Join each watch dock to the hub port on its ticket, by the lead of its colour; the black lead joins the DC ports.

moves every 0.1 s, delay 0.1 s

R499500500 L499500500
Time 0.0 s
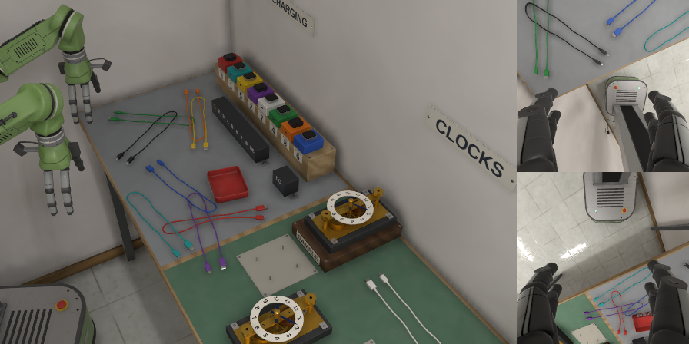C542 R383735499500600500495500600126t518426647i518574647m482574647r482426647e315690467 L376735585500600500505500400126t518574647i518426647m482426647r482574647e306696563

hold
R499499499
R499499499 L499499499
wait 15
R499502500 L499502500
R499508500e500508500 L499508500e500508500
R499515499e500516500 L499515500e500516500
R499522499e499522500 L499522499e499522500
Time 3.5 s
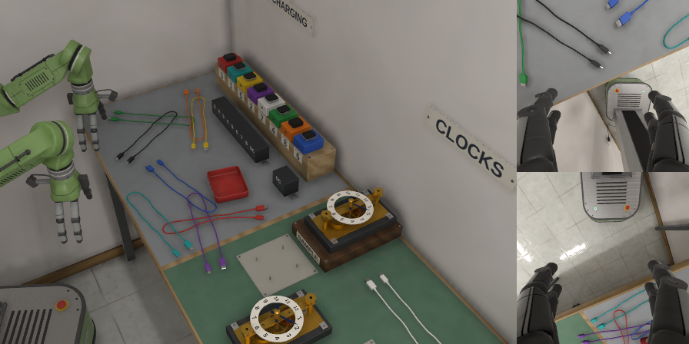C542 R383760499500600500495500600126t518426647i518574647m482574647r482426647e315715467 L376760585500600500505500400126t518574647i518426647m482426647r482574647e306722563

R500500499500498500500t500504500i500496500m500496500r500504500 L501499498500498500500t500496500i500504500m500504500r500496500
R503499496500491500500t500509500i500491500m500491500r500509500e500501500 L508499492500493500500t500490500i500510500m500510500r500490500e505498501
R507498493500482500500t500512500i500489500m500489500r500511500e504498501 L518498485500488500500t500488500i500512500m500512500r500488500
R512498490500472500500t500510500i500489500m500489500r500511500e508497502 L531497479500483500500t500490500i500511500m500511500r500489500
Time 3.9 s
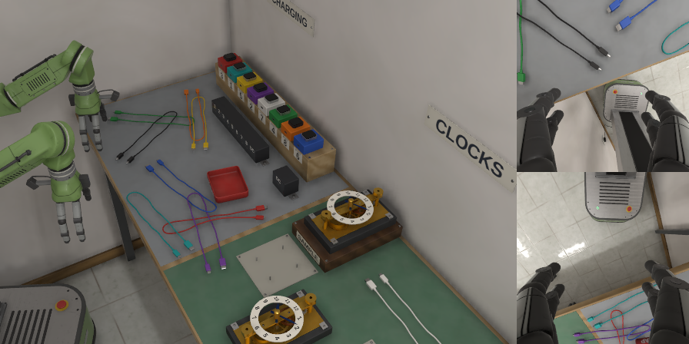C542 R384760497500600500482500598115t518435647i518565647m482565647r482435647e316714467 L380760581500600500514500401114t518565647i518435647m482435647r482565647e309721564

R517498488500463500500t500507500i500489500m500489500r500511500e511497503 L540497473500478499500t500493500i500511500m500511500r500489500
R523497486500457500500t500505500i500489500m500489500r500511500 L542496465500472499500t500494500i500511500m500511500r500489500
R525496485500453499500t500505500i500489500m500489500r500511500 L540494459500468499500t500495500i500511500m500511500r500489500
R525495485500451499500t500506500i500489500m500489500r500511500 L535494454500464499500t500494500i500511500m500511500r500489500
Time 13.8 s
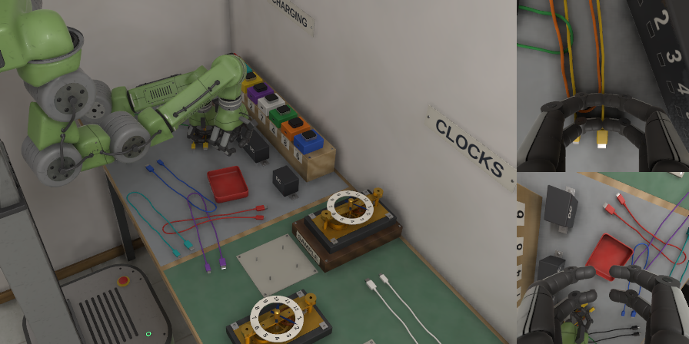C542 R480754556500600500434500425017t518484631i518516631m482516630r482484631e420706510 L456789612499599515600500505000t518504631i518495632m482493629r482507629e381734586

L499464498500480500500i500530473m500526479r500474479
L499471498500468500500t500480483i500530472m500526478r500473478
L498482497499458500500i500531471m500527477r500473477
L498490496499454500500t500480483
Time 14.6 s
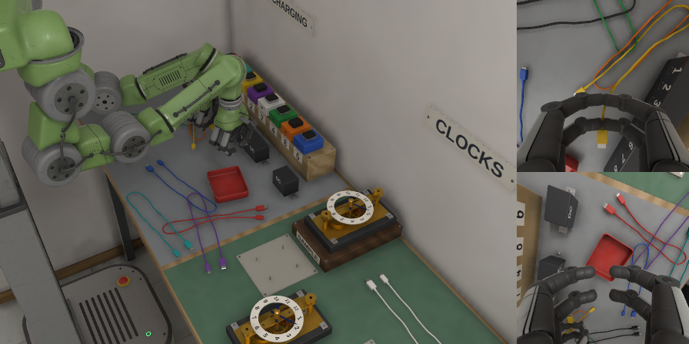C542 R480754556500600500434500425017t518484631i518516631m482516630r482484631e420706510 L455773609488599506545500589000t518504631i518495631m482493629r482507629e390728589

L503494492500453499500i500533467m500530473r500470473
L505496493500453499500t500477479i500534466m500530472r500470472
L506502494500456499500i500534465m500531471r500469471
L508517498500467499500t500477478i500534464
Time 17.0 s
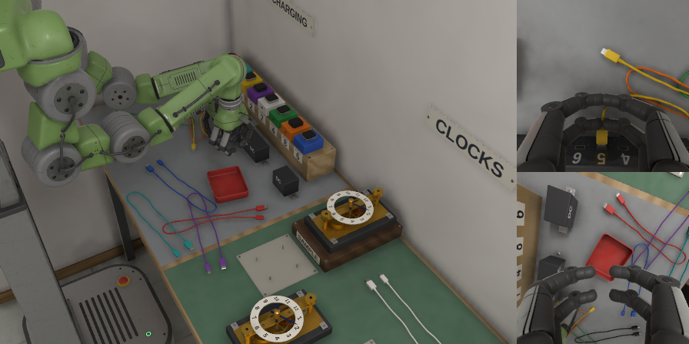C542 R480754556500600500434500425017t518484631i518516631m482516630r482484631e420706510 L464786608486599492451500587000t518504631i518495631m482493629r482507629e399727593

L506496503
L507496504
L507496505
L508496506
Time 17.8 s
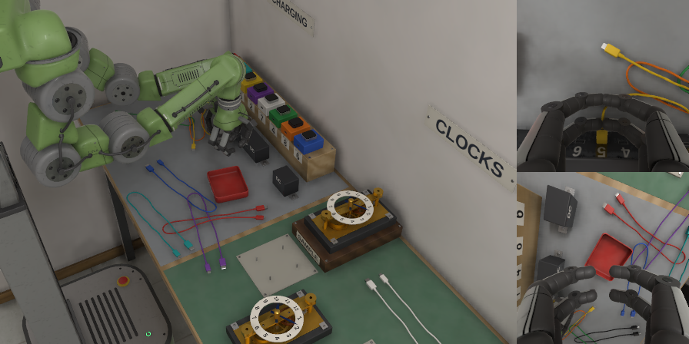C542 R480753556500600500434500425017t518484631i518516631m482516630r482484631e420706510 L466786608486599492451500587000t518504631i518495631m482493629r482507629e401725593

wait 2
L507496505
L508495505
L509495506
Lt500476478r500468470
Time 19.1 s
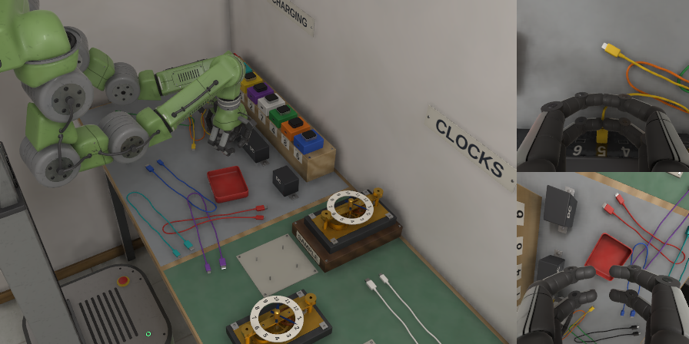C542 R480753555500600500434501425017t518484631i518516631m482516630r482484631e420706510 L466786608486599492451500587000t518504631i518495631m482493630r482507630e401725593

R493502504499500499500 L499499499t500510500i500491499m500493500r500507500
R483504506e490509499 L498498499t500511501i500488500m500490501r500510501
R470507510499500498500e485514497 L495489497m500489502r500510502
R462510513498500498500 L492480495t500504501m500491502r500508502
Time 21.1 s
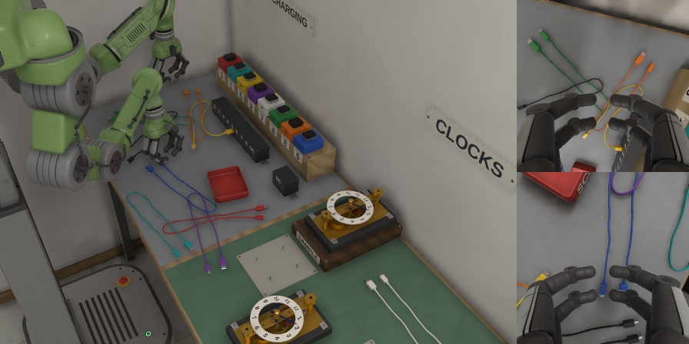C542 R429780576511599489434499425017t518484631i518516631m482516630r482484631e402723509 L424754651500600500583500556016t518516631i518484631m482484631r482516631e371714601

Re500496499 L496497504501506500500
hold
hold
hold
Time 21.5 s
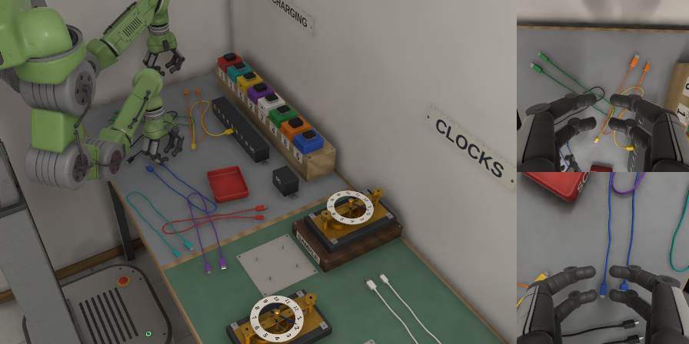C542 R429780576511599489434499425017t518484631i518516631m482516630r482484631e402722509 L422754654500600500588500548016t518516631i518484631m482484631r482516631e370713601

hold
hold
L500499498
hold
L500499498
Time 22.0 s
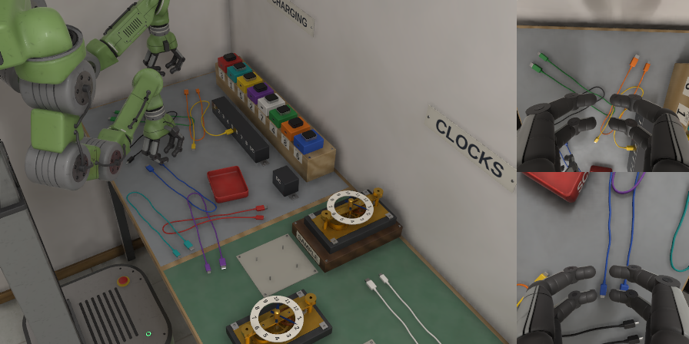C542 R429780576511599489434499425017t518484631i518516631m482516630r482484631e402722509 L422754653500600500588500548016t518516631i518484631m482484631r482516631e370713601

hold
hold
R499504499500499500500
R499508499500497500500
R499513499501496499500
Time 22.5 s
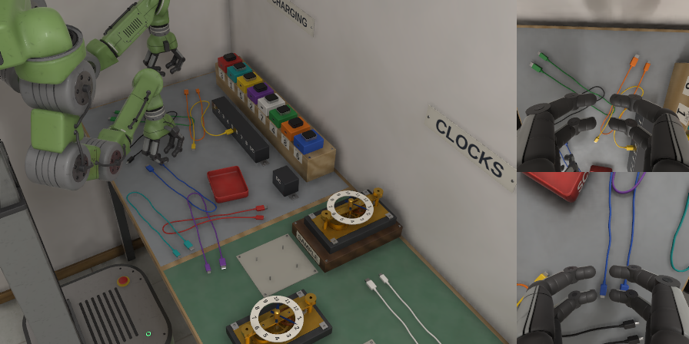C542 R429781576511599489435499424017t518484631i518516631m482516630r482484631e401723508 L423754653500600500587500548016t518516631i518484631m482484631r482516631e370713601

R499517498501495499500
R498518498500496500500
R499515499
R499511499501499500500
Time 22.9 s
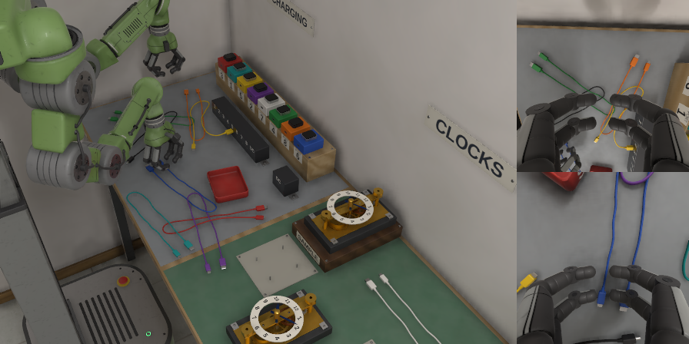C542 R428788576512599490440500420017t518484631i518516631m482516630r482484631e401725508 L422754653500600500587500548016t518516631i518484631m482484631r482516631e370713601

R500506499
R499503499
R500501499500500500500
hold
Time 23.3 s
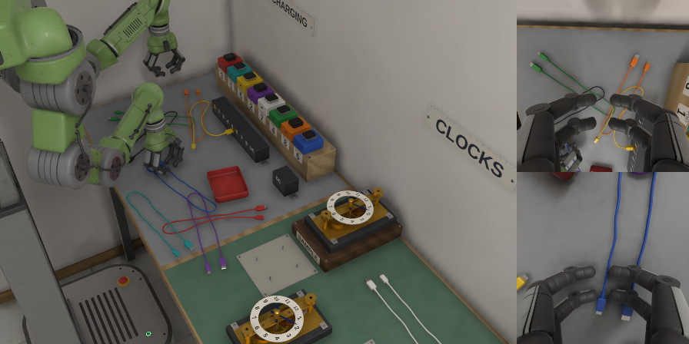C542 R429791576513599491440500420017t518484631i518516631m482516630r482484631e401726507 L423754653500600500587500548016t518516631i518484631m482484631r482516631e370713601

hold
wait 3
R500500498m500500501
hold
hold
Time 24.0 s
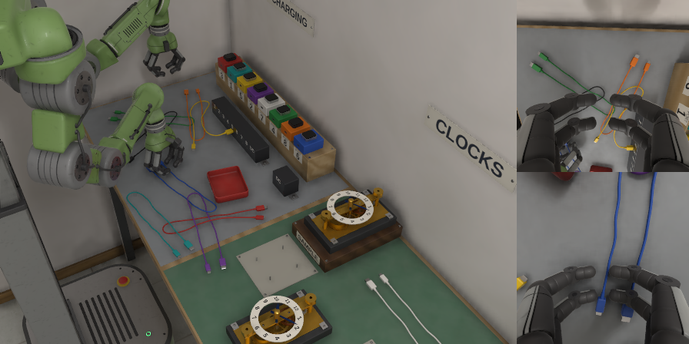C542 R429791576512599491440500420017t518484631i518516631m482515631r482484631e401726507 L422754653500600500587500548016t518516631i518484631m482484631r482516631e370713601

hold
Rt500505500i500495500m500495500r500505500
hold
Rt500505500i500495500m500495500r500505500
Rt500504500i500495500m500495500r500505500
Rt500503500i500495500m500495500r500505500
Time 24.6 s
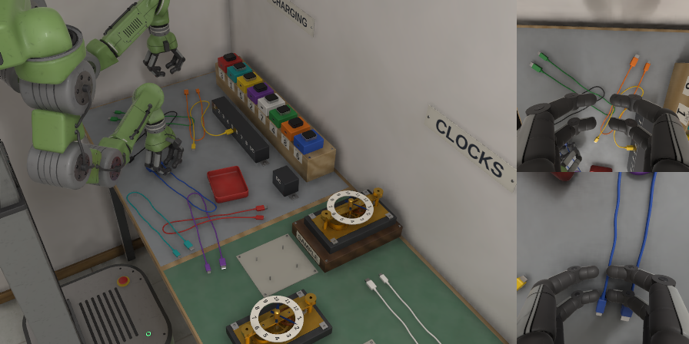C542 R429791576512599491440500420007t518489631i518512631m482511630r482488630e401726507 L423754653500600500587500548016t518516631i518484631m482484631r482516631e370713601

Rt500504500i500495500m500495500r500505500
Rt500504500i500495500m500495500r500505500
Rt500504500i500495500m500501500r500500499
Rt500505499i500495499m500501499r500500499
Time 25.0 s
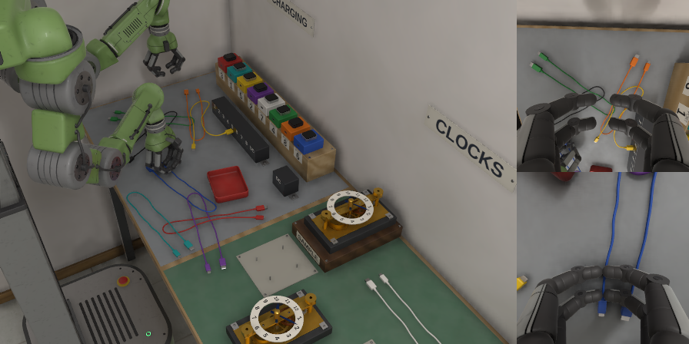C542 R429791576513599491440500420000t518493631i518507631m482508631r482492631e401726507 L422754653500600500587500548016t518516631i518484631m482484631r482516631e370713601

Rt500505499i500494499
Rt500506499
Rt500503497i500494496m500496498r500504498
Rt500505495i500492494m500493497r500506497
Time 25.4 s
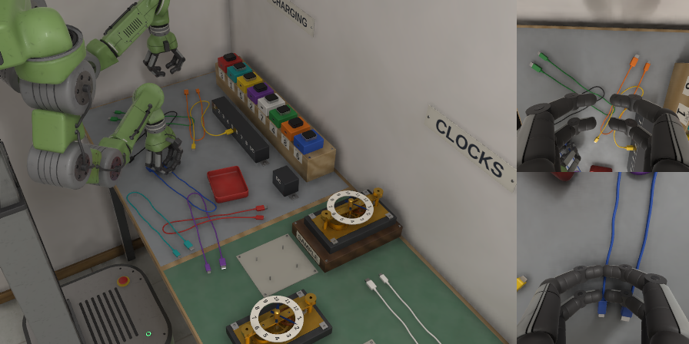C542 R429791576513599491440500420000t518495633i518506633m482509630r482491630e401726507 L423754653500600500587500548016t518516631i518484631m482484631r482516631e370713601

Rt500505495i500491494
hold
Rt500505497m500495498
R500501500
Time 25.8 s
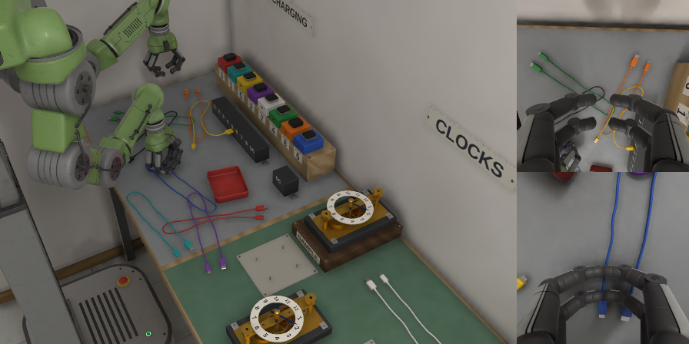C542 R429791576513599491440500420000t518495631i518506632m482507630r482492630e401726507 L423754653500600500587500548016t518516631i518484631m482484631r482516631e370713601

hold
R499500499
hold
R500495499
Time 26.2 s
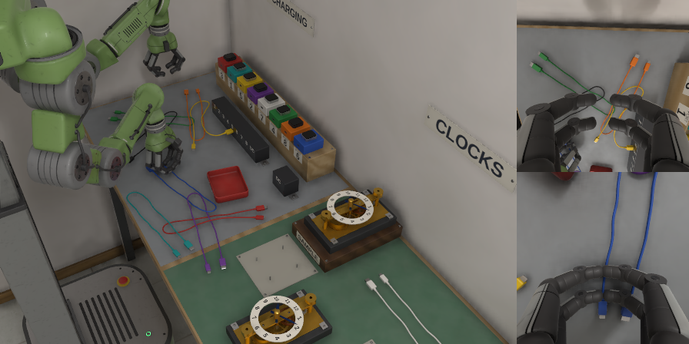C542 R429791576513599491440500420000t518495631i518506632m482507630r482492630e401726507 L423754653500600500587500548016t518516631i518484631m482484631r482516631e370713601

R500486499
R505475498500504500500m500494497r500506497
R512465496500509500500t500506497i500491495r500507497
R525465492500518500500t500507496i500490494m500493496r500508496
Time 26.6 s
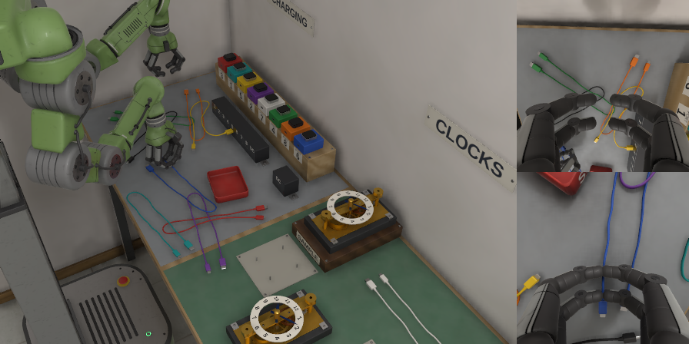C542 R431782575512599490435500424000t518495631i518506632m482507630r482492630e402723508 L422754653500600500587500548016t518516631i518484631m482484631r482516631e370713601

R541472489500528501500i500489494m500492496
R551480487500535501500t500508495i500488493m500491495r500509495
R554484487500537500500i500487492m500490494r500510494
R554485487500538500500t500508494
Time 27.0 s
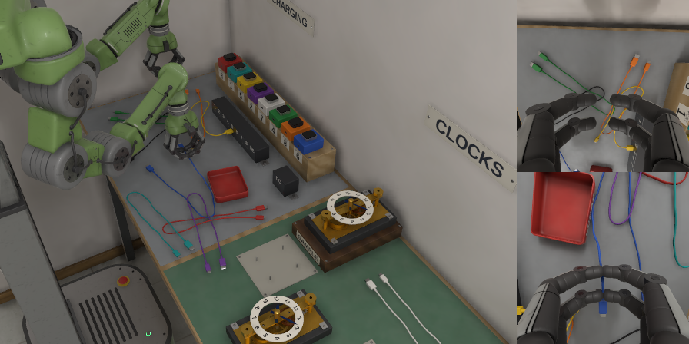C542 R451772570505599487407499462000t518495631i518506632m482507630r482492630e409719513 L423754653500600500587500548016t518516631i518484631m482484631r482516631e370713601

R553486487501538499500t500509494i500486491m500489493r500511493
R552486488501537499500i500485490m500488492r500512492
R552486489500537499500t500510493m500487492r500513492
R553485489500538499500i500484489m500487491r500514491
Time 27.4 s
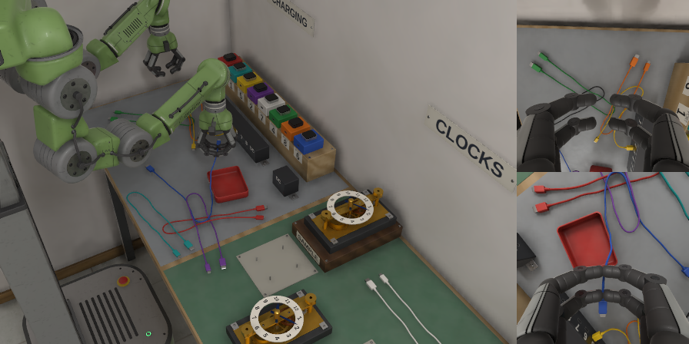C542 R474766565497599487402499518000t518495631i518506631m482507630r482492630e422715519 L422754653500600500587500548016t518516631i518484631m482484631r482516631e370713601

R554485490501538499500t500511492i500483489m500486491
R554486492501537499500i500482488m500485490r500515490
R554486493501537499500t500512491i500482487
R550491494501534498500i500481487m500484489r500516489
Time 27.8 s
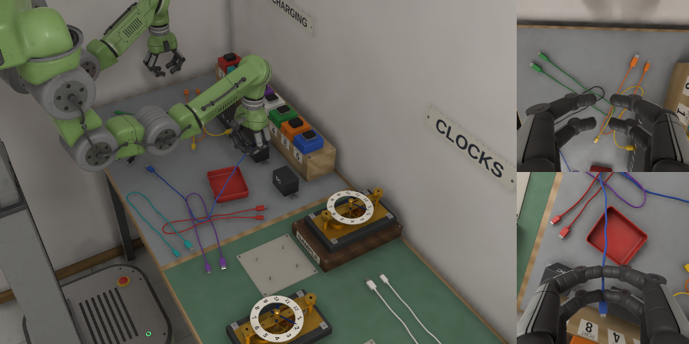C542 R497760562491599491427499569000t518495631i518505631m482507630r482492630e441710523 L423754653500600500587500548016t518516631i518484631m482484631r482516631e370713601

R544500497501528498500t500513490i500481486m500483488r500517488
R533507500500519499500i500480486m500482488r500518488
R519511503500509499500t500514490i500479485m500482487r500518487
R508511503i500479484m500481486r500519486
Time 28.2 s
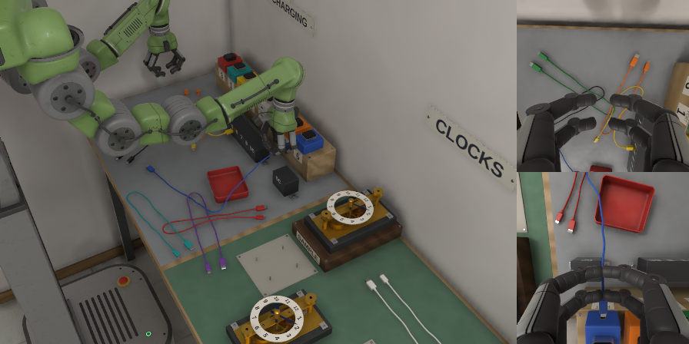C542 R513763561489599494451500587000t518495631i518505631m482507630r482493630e453706526 L423754653500600500587500548016t518516631i518484631m482484631r482516631e370713600

R502506502501500498500t500515489i500478484m500480486r500520486
R499502500i500478483m500480485r500520485
Rt500515488i500477482m500479484r500521484
Rt500516488i500476482m500478484r500522484
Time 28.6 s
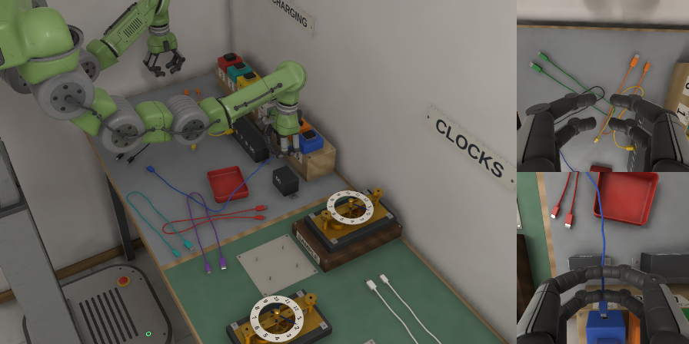C542 R513764562490599495452500587000t518495631i518505631m482507630r482492630e453707526 L422754653500600500587500548016t518516631i518484631m482484631r482516631e370713600

Rt500516487i500476481m500478483r500522483
Ri500475480m500477482r500523482
Rt500517487
Rt500517486i500474479m500476481r500524481
R498498500t500518485i500473478m500475480
Ri500473477r500525480
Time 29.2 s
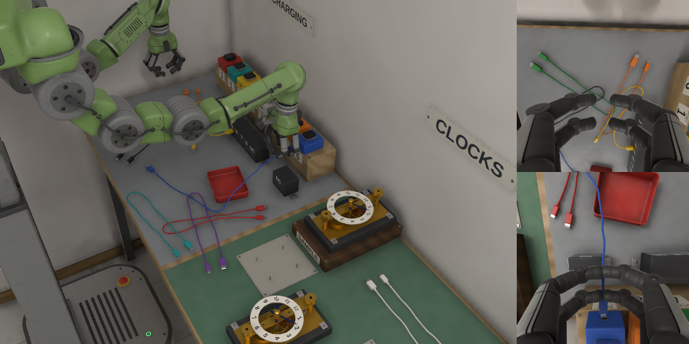C542 R513764562490599495451500587000t518496631i518505631m482507630r482492630e453707526 L423754653500600500587500548016t518516631i518484631m482484631r482516631e370713601

Ri500472477m500474479r500526479
Rt500519484i500472475m500474478
Ri500471475r500527478
Rt500520483i500471474m500473477r500527477
R498498498499500502500m500472476r500528476
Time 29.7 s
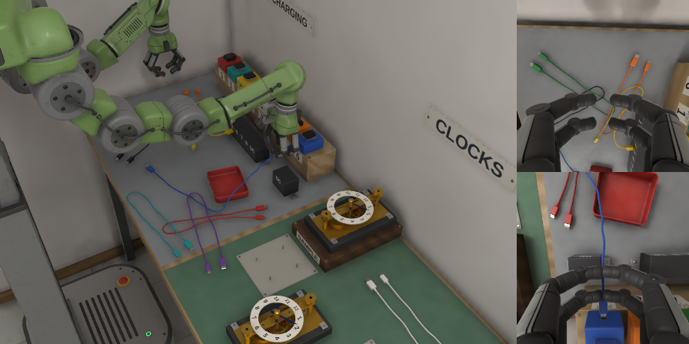C542 R513764562490599495451500587000t518496631i518505631m482507630r482493630e453707526 L423754653500600500587500548016t518516631i518484631m482484631r482516631e370713601

R498498498499500504500i500470473
R498498499498500505500t500521482i500469472m500471475r500529475
R498498499498500506500t500521481i500469471m500471474r500529474
R498497499498500505500i500468470m500470473r500530473
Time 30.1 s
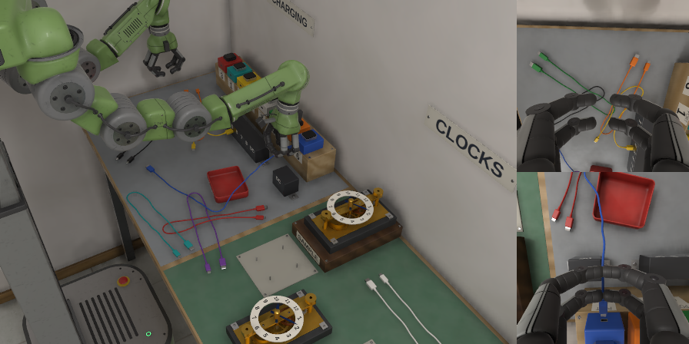C542 R512764562484598492451499587000t518496631i518505631m482507630r482493630e456702528 L423754653500600500587500548016t518516631i518484631m482484631r482516631e370713601

R498497499499500503500t500522481
R499498499499500502500t500522480i500468469m500469472r500531472
Ri500467468m500469471r500531471
Rt500523479i500467467m500469470
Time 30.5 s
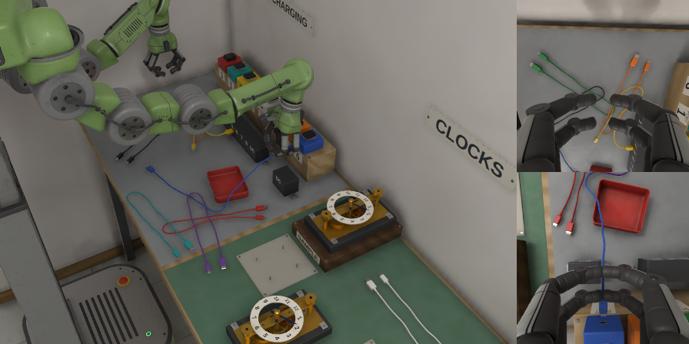C542 R512763562479597490451498587000t518496631i518505631m482507630r482492630e458699529 L423754653500600500587500548016t518516631i518484631m482484631r482516631e370713600

Rm500468470r500532470
Rt500523478i500466466m500468469r500532469
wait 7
R501499500502499496500
R502499502503499492500
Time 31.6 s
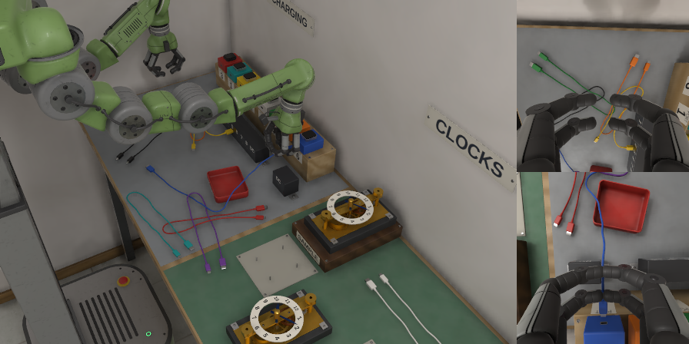C542 R513763562480598491451498587000t518496631i518505631m482507630r482492630e457701528 L423754653500600500587500548016t518516631i518484631m482484631r482516631e370713600

R502501502502500493500
R502502501
R502503501
R502502501
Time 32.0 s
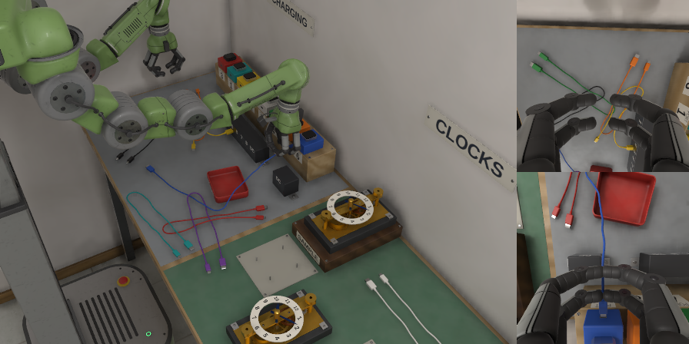C542 R514764563488599493451500587000t518496631i518505631m482507630r482492630e456703528 L422754653500600500587500548016t518516631i518484631m482484631r482516631e370713601

R502502500
R502501500
R501499500
R502498501
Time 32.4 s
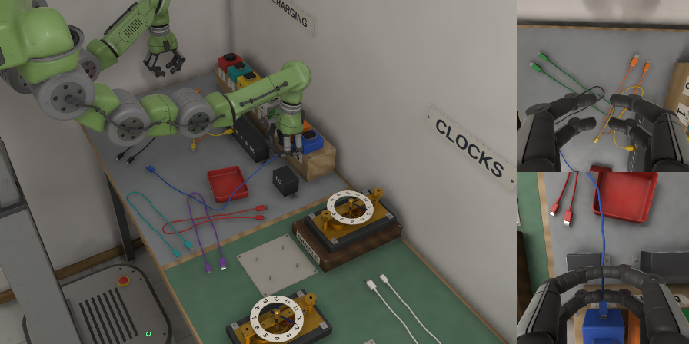C542 R515765564487599493451500587000t518496631i518505631m482507630r482492630e457703528 L423754653500600500587500548016t518516631i518484631m482484631r482516631e370713600

R504498502
R506496503
R507495503
R508496504
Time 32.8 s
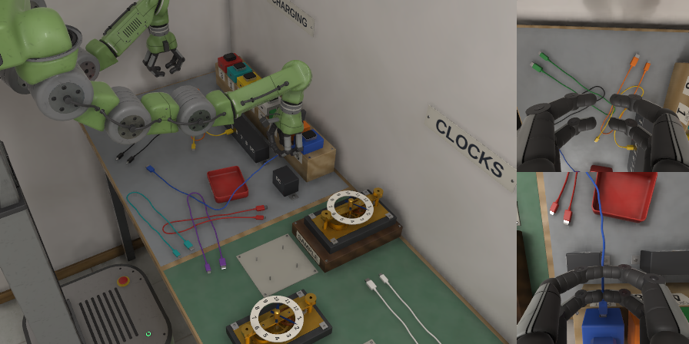C542 R516765564487599493451500587000t518496631i518505631m482507630r482492630e458701529 L422753653500600500588500548016t518516631i518484631m482484631r482516631e370713601

R509496504
R509495504
hold
hold
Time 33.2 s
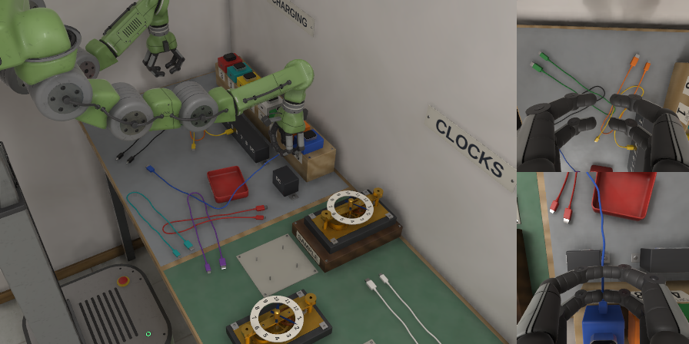C542 R517765565486599493451500587000t518496631i518505631m482507630r482492630e459699530 L422753653500600500588500548016t518516631i518484631m482484631r482516631e371713601

hold
R503497501t500521481i500469470m500470473r500530473 L505501492
R499498499500500500500t500509490i500483485m500483486r500517486 L509501481
R498499498t500494498i500503497m500502498r500499498e500501500 L513501468e496498485
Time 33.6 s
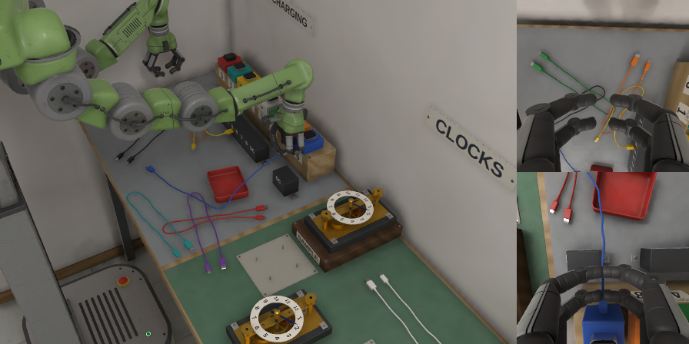C542 R517765565487599493451500587000t518496631i518505631m482507630r482492630e459700530 L423754651500600500587500548016t518516631i518484631m482484631r482516631e370714599

R497497498t500488501i500511500m500509501r500492501 L516500457500501500500
R495489497t500490501m500511501r500491501 L519500447
R491479494501499500500r500491502 L521500442499501499500
R489466489501497500500m500504501r500496501 L523500441
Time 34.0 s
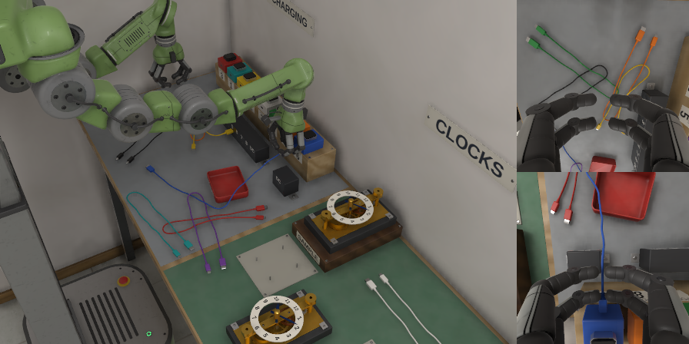C542 R516762564487599493451500587013t518485631i518514630m482515630r482486630e457702528 L431754632500600501588500548016t518516631i518484631m482484631r482516631e368714591

R489460480500493499500r500499500 L524500441499501500500
R489471461501484499500m500499500r500501500 L524501441499502500500
R488489442501475498500 L522501440
R488502432502470498500 L522500440
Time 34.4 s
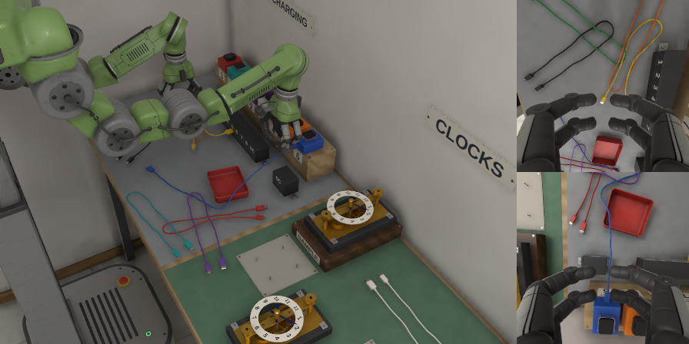C542 R511749552490599493437499578016t518484630i518516630m482517631r482484631e448703519 L441755606500600500589500546016t518516631i518484631m482484631r482516631e371716585

R489506430502469498500 L523500440499501499500
R490508430502469499500 L523501440
R490508432502469499500 L523501442499501500500
R490508433502468499500 L524501442499501500500
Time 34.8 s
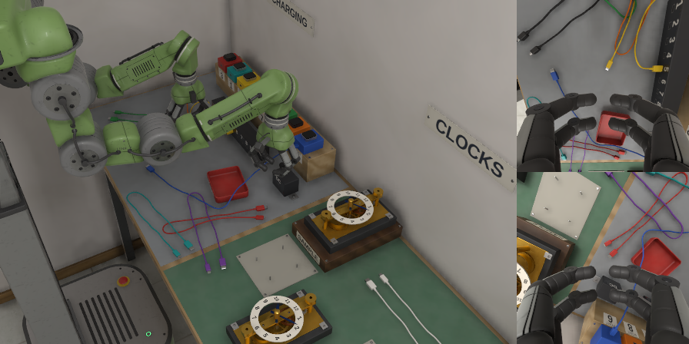C542 R507752522497600495409500542016t518484630i518516630m482516631r482484631e435708503 L451755580500600501589500545016t518516631i518484631m482484631r482516631e379717579

R490508435502469499500 L524500442499501499500
R491508440503472500500 L523500442499501499500
R492506448502476500500 L522500443499502499500
R494504462501482500500 L521500448
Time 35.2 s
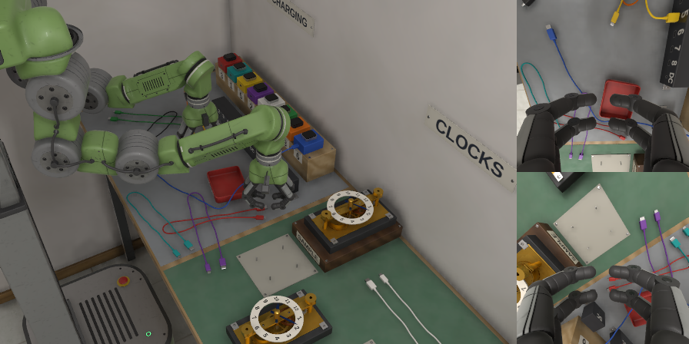C542 R503755496500600499400500500016t518484630i518516630m482516631r482484631e427709493 L461756555499600501590500543016t518516631i518484631m482484631r482516631e391716569

R495503476501487500500 L518499455
R497501489500493500500 L513499467
L508499479
L504499491
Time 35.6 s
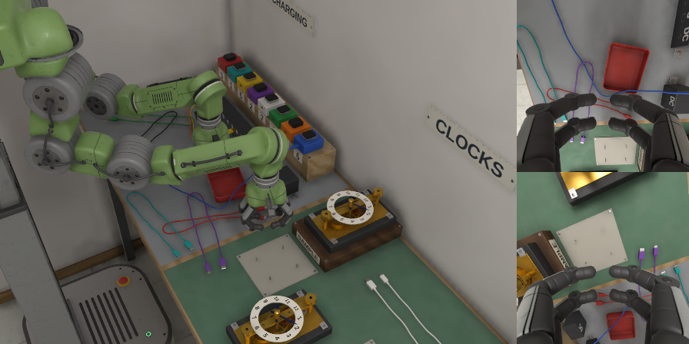C542 R502757487500600501401500483016t518484630i518516630m482516631r482484631e426709491 L468756537500600500591500542016t518516631i518484631m482484631r482516631e398714562

Re499489500 Le501486499
L499499501
hold
Le500490500
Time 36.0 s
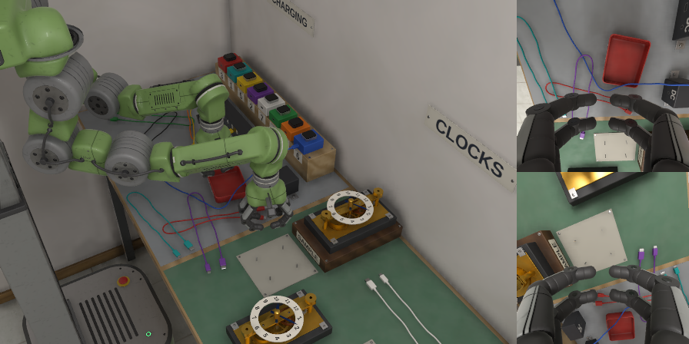C542 R502757487500600500401500484016t518484630i518516630m482516631r482484631e426706492 L469756536500600500591500542016t518516631i518484631m482484631r482516631e398713562

hold
R499499500
hold
hold
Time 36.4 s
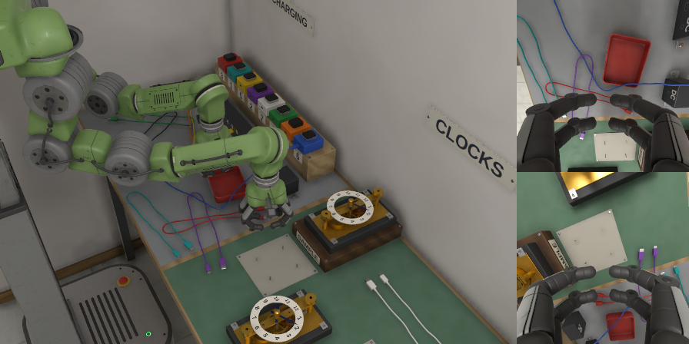C542 R502757487500600500401500484016t518484630i518516630m482516631r482484631e426706491 L469756536500600500591500542016t518516631i518484631m482484631r482516631e398712562

L498499501
R498498501 L498499502
L498499502
hold
hold
